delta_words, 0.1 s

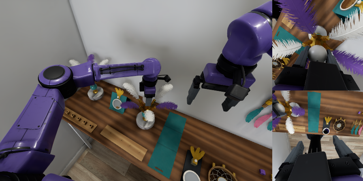R 220 294 227, 0 100 0, 97 0 -25, 94. L 62 504 410, 0 100 0, -3 0 100, 54. Base. Camera 741, 0 73 69, 100 0 0

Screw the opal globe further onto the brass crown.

R right 0 L right 1 near 1 tipaway 0 open 10
